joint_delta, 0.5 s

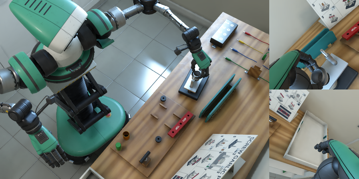R joints 8 116 29 115 105 -72 37, 457 -299 1168, 0 0 -100, 100 0 0, 96, tips 15 -12 123, 21 106 124, 4 106 125, -13 107 122, -28 104 102. L joints 96 89 -78 100 84 -63 13, 517 466 999, 0 0 -100, -100 -1 0, 33, tips 15 -20 124, 24 -67 126, 6 -67 125, -10 -43 56, -22 -42 51. Torso joints 221. Base. Camera 935 -289 2223, -39 32 -86, 65 76 -2

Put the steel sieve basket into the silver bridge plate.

R501499500500500500500500 L494497497497497509501485t501486497i499510497m500505498r500501500l501500500 B500500500
